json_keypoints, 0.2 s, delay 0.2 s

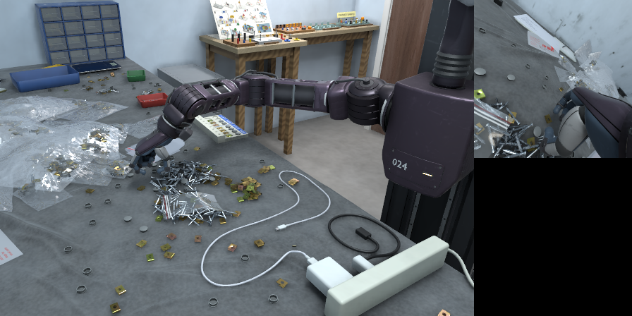R 510 -450 47, -1 0 -100, 83 -56 -1, 15, tips 14 20 91, 14 59 92, 5 37 62, -8 34 55, -18 33 50. Base. Camera 899 302 512, -59 -67 -45, -75 66 1
{"arm": {"points": [510.4, -450.7, 167.4, 495.1, -440.5, 47.5, 524.2, -460.3, 47.3], "thumb": [13.6, 20.0, 90.8], "index": [13.9, 58.8, 91.9], "middle": [5.3, 36.8, 62.5], "ring": [-8.1, 33.5, 55.4], "little": [-17.9, 32.9, 49.7]}, "base": [0.0, 0.0, 0.000]}

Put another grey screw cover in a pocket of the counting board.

{"arm": {"points": [592.1, -401.6, 165.7, 577.3, -390.9, 45.8, 605.3, -411.9, 45.6], "thumb": [13.7, 19.9, 90.8], "index": [13.7, 58.9, 91.9], "middle": [5.3, 36.8, 62.6], "ring": [-8.1, 33.4, 55.3], "little": [-18.1, 33.2, 50.0]}, "base": [0.1, 0.0, 0.000]}
